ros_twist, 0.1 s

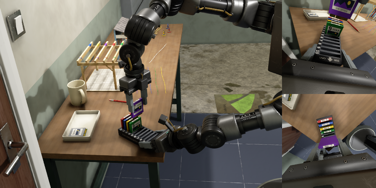R 616 -360 146, 0 0 -100, -99 -17 0, 56. L 612 -306 23, 15 -90 -42, -99 -17 0, 75. Camera 1190 527 770, -49 -73 -48, -80 59 -8

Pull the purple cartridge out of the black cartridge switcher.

right_twist: {linear: {x: 0.000, y: 0.000, z: 0.000}, angular: {x: 0.00, y: 0.00, z: 0.00}}
right_gripper: {position: 0.047}
left_twist: {linear: {x: 0.000, y: 0.000, z: 0.000}, angular: {x: 0.00, y: 0.00, z: 0.00}}
left_gripper: {position: 0.065}
